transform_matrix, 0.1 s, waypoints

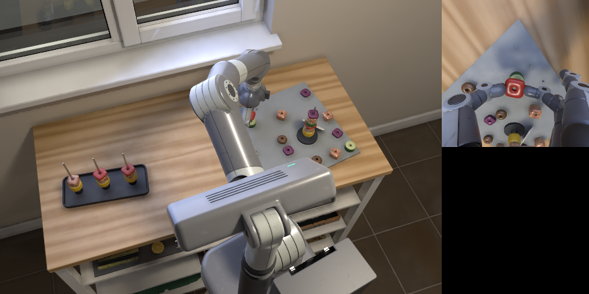R 614 -273 911, 0 0 -100, 71 -71 0, 32, tips 0 -30 158, 30 96 176, 0 25 159, -30 96 176. Base. Camera -228 314 2266, 48 -26 -84, -48 -88 0
matrix: 0.707 0.707 0.001 0.614 0.707 -0.707 0.003 -0.273 0.003 -0.001 -1.000 0.911; gripper: 0.032; thumb: 0.000 -0.030 0.158; index: 0.030 0.096 0.176; middle: 0.000 0.025 0.159; ring: -0.030 0.096 0.176
base: 0.000 0.000 0.000

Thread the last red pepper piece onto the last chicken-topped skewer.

matrix: 0.706 0.708 0.000 0.671 0.708 -0.706 0.003 -0.167 0.002 -0.003 -1.000 0.941; gripper: 0.017; thumb: 0.000 -0.025 0.156; middle: 0.000 0.019 0.157; ring: -0.030 0.095 0.177
base: 0.000 0.000 -0.001
